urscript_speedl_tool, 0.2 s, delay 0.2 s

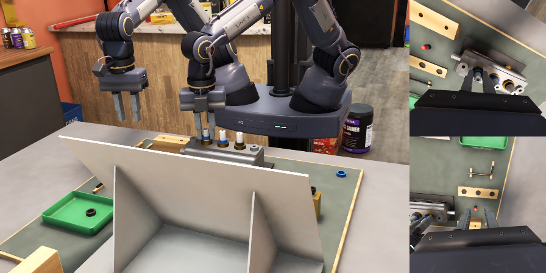R -220 368 978, 0 100 -1, -96 0 28, 32. L -29 429 974, 0 100 0, 99 0 -11, 21. Base. Camera 542, -3 41 91, 100 8 0

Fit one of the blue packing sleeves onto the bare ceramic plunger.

speedl(in_tool([0.000, 0.000, 0.000, 0.00, 0.00, 0.00]), a=5) # right
rq_move(181) # right
speedl(in_tool([0.003, -0.001, 0.006, 0.00, 0.00, 0.00]), a=5) # left
rq_move(181) # left
set_base([0.000, 0.000, 0.00])
